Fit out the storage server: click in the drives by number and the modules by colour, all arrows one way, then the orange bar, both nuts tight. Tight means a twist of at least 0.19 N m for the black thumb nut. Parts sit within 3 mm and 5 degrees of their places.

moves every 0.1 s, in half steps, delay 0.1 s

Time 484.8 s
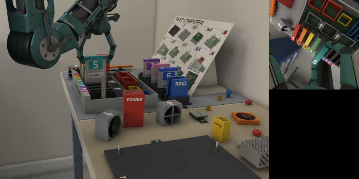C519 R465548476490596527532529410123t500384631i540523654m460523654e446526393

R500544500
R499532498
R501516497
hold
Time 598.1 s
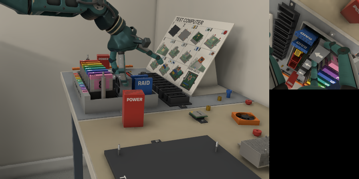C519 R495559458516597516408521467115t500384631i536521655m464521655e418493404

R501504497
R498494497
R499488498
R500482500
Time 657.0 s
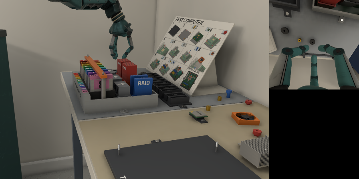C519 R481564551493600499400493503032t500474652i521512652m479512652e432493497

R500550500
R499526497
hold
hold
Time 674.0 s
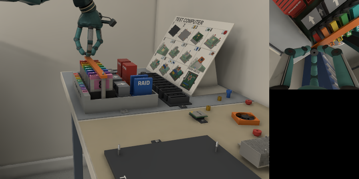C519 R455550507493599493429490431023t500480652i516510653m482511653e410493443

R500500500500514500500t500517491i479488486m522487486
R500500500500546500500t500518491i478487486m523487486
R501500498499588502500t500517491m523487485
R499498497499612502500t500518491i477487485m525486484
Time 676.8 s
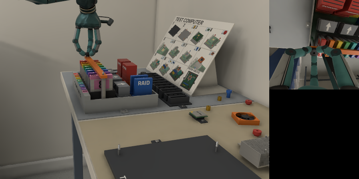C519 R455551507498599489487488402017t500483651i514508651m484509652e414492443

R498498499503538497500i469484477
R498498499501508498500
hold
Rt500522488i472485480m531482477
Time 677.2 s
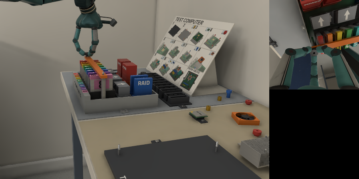C519 R455551507496599490460489409017t500484651i514508651m484509652e412493442

Rt500510495i486493493m515491492
R498498499500496500500t500499500i499500500m501500500
R498498499500492500500t500499500i501500500m499500500
R498500499500486500500t500499500m499501500
R498500499500454500500t500499499i501501499m499501499
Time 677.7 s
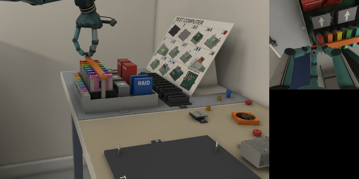C519 R455550507496599490463489408022t500481651i515509652m482510652e412493443

R496500498500412500500t500498499i502501499m498501499
R498500499500386500500
R500498500502380501500i502501499
R499498502502380501500i501501500
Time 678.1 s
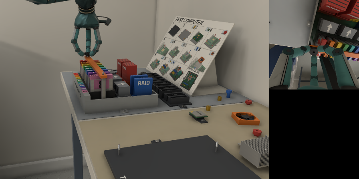C519 R454550506502599489519489402026t500478651i517510651m480511651e415491444

R500500500500380500500
R500500500500382500500t500500501i501501501m499500501
R500498500500382500500t500498501i502501501
R501498498500380500500
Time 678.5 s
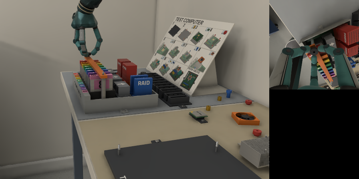C519 R454550506510599495588489453028t500478651i519511651m480512652e422484450

R501500498500380500500
R500500500499382502500t500499501i501501501
R500498500499380502500t500499501m499500500
R500498500500380500500
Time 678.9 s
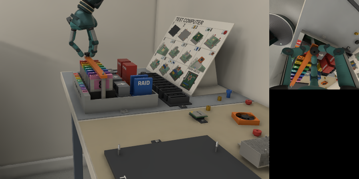C519 R455551506510599505591489539031t500476652i520512652m479512652e426474460

R498500499500382500500i501500500
R500498500500380500500
R500500500501380498500
R502500501499382497500
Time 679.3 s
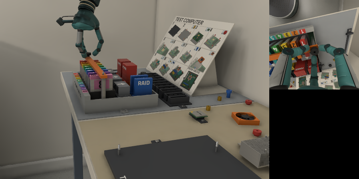C519 R455550506502599511526489596033t500475653i521512652m478512652e424471464

R502500501499382497500t500499500
R502502501500380500500
R500502500500380500500
R500500500500380500500
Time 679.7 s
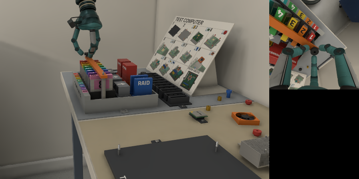C519 R455550506493599509442489581033t500475652i521512652m478512652e416481459

R500500500501382498500
R500500500501380498500
R497502501500380500500
R499500502500380500500
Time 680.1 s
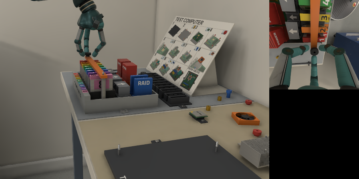C519 R455550506489599500401489505033t500475652i521512652m478512652e411490450

R500500500501382498500
R502500501501416498500
R503500499501464498500
hold
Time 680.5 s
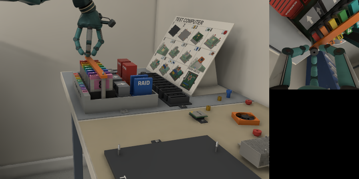C519 R455550507493599492427489432033t500475652i521512652m478512652e410493444

hold
hold
hold
R500500500499502502500t500504500i497498500m503498500
Rt500505500i496498500m504498500
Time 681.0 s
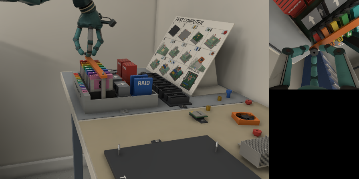C519 R455550507493599493429490430033t500475652i521512652m478512652e410493443

R500500500500502500500t500505500i496498500m504498500
R500500500500504500500t500505500i496498500m504498500
R500500500500508500500t500503499i496497498m505497498
R501500498500520500500t500512494i484491491m517490491
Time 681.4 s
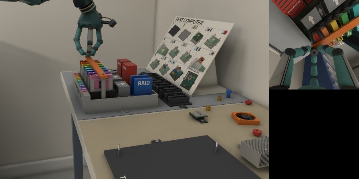C519 R455550507492599492428489431024t500481652i517510652m482511653e410493444

R499500497500558500500t500518490i477487485m525486484
R501500498500598500500t500517491i479488487m523487486
R501498498500616500500t500518490i479488486m524486484
R501498498500620500500t500521488i475486483m527484481
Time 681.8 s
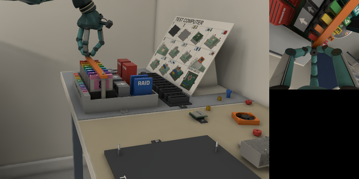C519 R455551506490599496406489466019t500483651i515509651m484509652e410492446

R501498498500622500500t500524486i472484479m530482477
R501498498498620499500t500525485i470483477m532481475
R499498497498618499500t500525484i469482476
R499498497500618500500m532481474
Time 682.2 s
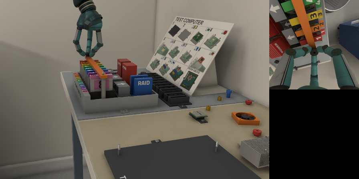C519 R455551506491599506416489553018t500483651i515509651m484509651e413486455

R499498497499620502500t500525484i469482475
R498498499499620502500t500526484i468481474m533480473
R498498499500620500500t500526483i467481473m534480472
R500498500500620500500
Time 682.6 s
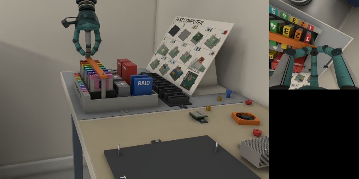C519 R454551506499599510488489599018t500484651i515509651m484509651e420475463

R500498500500620500500
R500498500500620500500t500527483i466480472m535480471
R500498500502618501500
R502498501503618499500i466480471
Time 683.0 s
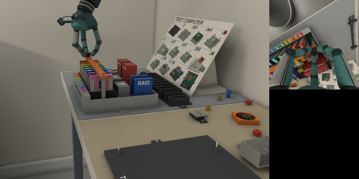C519 R454551506508599507570490571018t500484650i515509651m484509651e426470464

R502498501503620499500
R502498501503620499500
R502498501502620501500
R504498502503620499500
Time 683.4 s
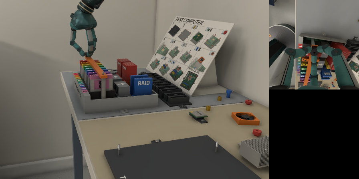C519 R454551507511599498599489491018t500484651i515509651m484509651e425479455

R504498502501620498500
R503498499501620498500
R503498499502620496500
R503498499502622496500
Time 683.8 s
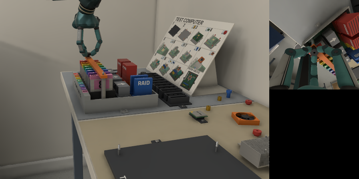C519 R454551507505599490555489417018t500483651i515509651m485509651e419488447

R503498497502622496500
R503498497502612496500
R503498499502568496500
R502498501502526496500
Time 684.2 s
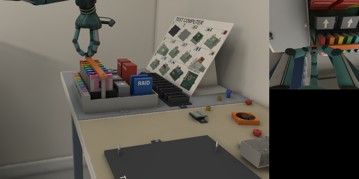C519 R454551507496599489471489405018t500483651i515509651m484509651e413493443

Rt500526484i468481474m533481473
Rt500520489i474484482m527484481
Rt500519490i475485483m526485482
Ri475485483
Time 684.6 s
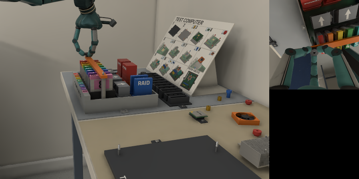C519 R455551507496599491460490409018t500483651i515509651m484509651e412493442

R503498499500498500500t500510495i487492492m514492492
R503498499500496500500t500501500i499500500m501500500
R500498500500494500500t500499500i501500500m499500500
R500498500500488500500i501501500
R500500500498462499500t500499499i501501499m499500499
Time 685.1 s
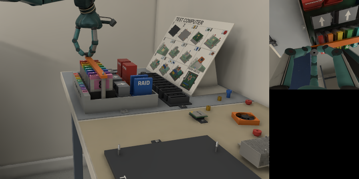C519 R455551507496599491463490408022t500481652i517510652m482510652e412493442

R498500499498420499500t500498499i502501499m499501499
R496500498499392502500
R498500499499382502500
R500500500500380500500
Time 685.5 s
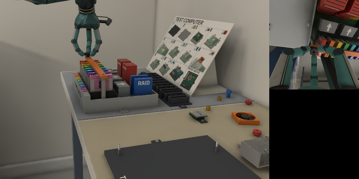C519 R454551506502599489514489402026t500478651i518511651m481511651e415491444

R500500500502380501500
R500500500502382501500t500498501i502501501m498501501
R501498498500382500500
R501498498500380500500
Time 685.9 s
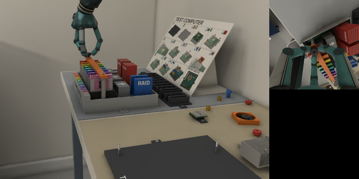C519 R454551506510599495586489449027t500478651i519511651m481511651e422485450

R500500500500380500500t500499501i501501501
R500500500500380500500t500498501
R500498500498380499500
R498498499498382499500m499501500
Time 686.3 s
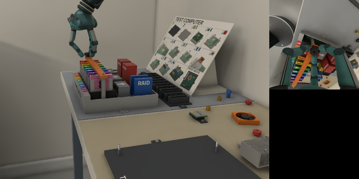C519 R455551506510599504593489536031t500476652i521512652m479512652e426475459

R498500499500382500500
R501500498499380502500
R502500501498380499500
R502500501498380499500
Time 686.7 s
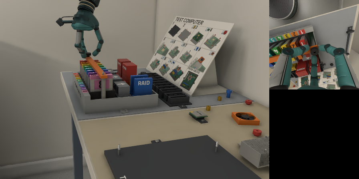C519 R455551506503599511531489595033t500475653i521512652m478512652e424471464

R506498501501382498500
R515498505503380497500
R526498510504378495500t500502499m504497499
R536498517507378494500m507496499
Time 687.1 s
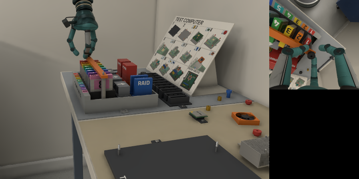C519 R450551504491599507447489584037t500475653i521512652m473515653e416481459

R523506513503378499500
R506506507503378499500t500499500m501499500
R492498503503378499500
R490496498503380499500m499501500
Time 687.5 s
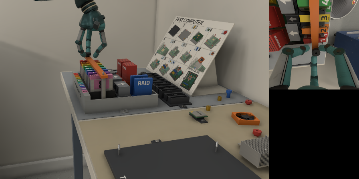C519 R456551507488599500401488510031t500476652i521512652m480512652e411489451

R495498498503380499500
R504500502503408499500
R507502503503454499500
R504502502
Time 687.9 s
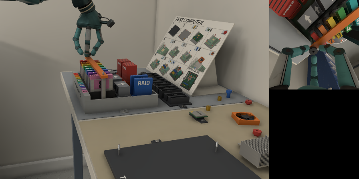C519 R454550506492599493426489434033t500475652i521512652m479512652e410493444

hold
hold
hold
hold
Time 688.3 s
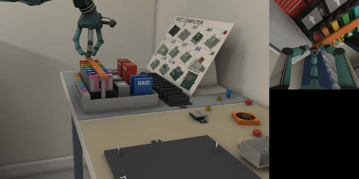C519 R455550507493599493429490430033t500475652i521512652m478512652e410493443

R501502498
hold
hold
hold
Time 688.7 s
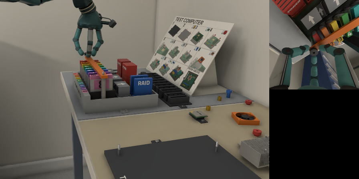C519 R455551506492599493429490430033t500475652i521512652m478512652e410494443

Rt500504500i496498500m504498500
R500498500500502500500
Rt500504500i496498500m504498500
R500500500500504500500t500504500i496498500m504497500
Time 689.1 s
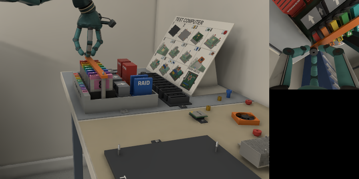C519 R454550506493599493429490430027t500478652i519511652m481511652e410494443

R500500500500510500500t500499500i499499500m501499500
R501500498500520500500t500510495i487492492m514492492
R499500497499558502500t500518490i478487485m524486484
R501500498497598501500t500522488i475486482m527484481
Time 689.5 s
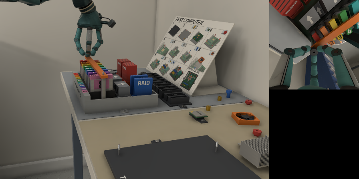C519 R455550506492599494423490437021t500480652i515509652m483510652e410493443

R501500498498616499500t500526485i471483478m531482476
R499498497500620500500t500529482i466480472m536479470
R499498497500620500500t500532479i463479466m539477464
R500498500498620499500t500533478i463478465m541476461
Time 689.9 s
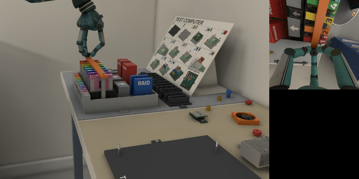C519 R454551506489599501401489511018t500482650i513508650m484509651e411490450

R500498500498620499500t500532479
R500498500500620500500t500531479i464479466
R500496500500620500500i464479467m540476463
R500496500499620502500
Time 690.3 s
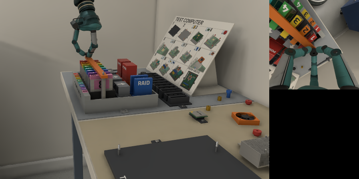C519 R454551506495599509446489584017t500483650i513507650m484509651e416481459

R503498499501620503500
R503496499502620501500
R501496498502620501500t500530480i464480468
R501496498501620503500
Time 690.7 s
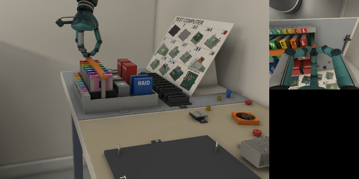C519 R454551507504599510532489594017t500483650i513507650m484509651e423472464

R502496496501620503500
R502496496502622501500
R502496496502622501500
R502498496502620501500
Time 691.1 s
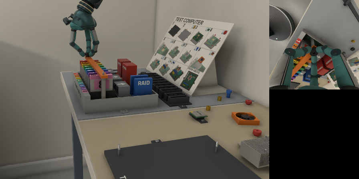C519 R454551507511599503593489534017t500483650i513508650m484509651e426474460

R502498496502620501500
R500496496503622499500
R500496496503622499500i464481468
R500496496504620500500i464481469
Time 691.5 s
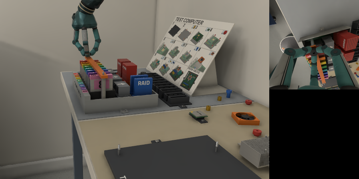C519 R455551507510599493585488449017t500483650i513508650m484509651e422484451

R498496495503620499500
R498496495503620499500i464481469
R498496495503622499500i464481469
R497496497501612498500i464481469
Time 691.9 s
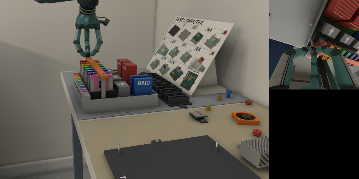C519 R455551507501599488513488402017t500483650i513507650m484509651e416491444

R496496498502570496500i465481469
R496496498503526497500i465481469
Ri465481470
Ri465482470
